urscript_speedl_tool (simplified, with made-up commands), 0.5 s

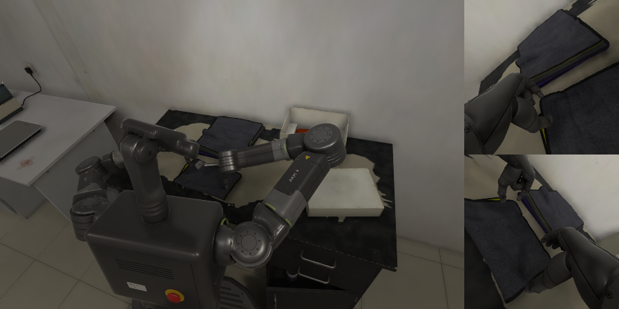R -109 804 704, -7 100 3, -8 -3 100, 91, tips 15 -6 124, 21 100 125, 4 99 125, -13 100 121, -28 99 105. L -259 821 828, 3 100 -2, -37 -1 -93, 24, tips 15 -20 124, 15 -74 125, 7 -44 74, -10 -40 66, -22 -39 59. Base. Camera 870, -7 70 71, 99 10 0

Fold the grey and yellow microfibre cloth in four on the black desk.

right: speedl(in_tool([-0.018, 0.019, 0.003, 0.06, 0.03, -0.22]), a=5)
right: rq_move(15)
right: set_thumb([0.000, 0.000, 0.000])
right: set_index([0.000, 0.000, 0.000])
right: set_middle([0.000, 0.000, 0.000])
right: set_ring([0.000, 0.000, 0.000])
right: set_little([0.000, 0.000, 0.000])
left: speedl(in_tool([0.003, -0.046, 0.011, -0.03, -0.03, 0.00]), a=5)
left: rq_move(191)
left: set_thumb([0.000, 0.000, 0.000])
left: set_index([0.000, 0.000, 0.000])
left: set_middle([0.000, 0.000, 0.000])
left: set_ring([0.000, 0.000, 0.000])
left: set_little([0.000, 0.000, 0.000])
set_base([0.000, 0.000, 0.000])
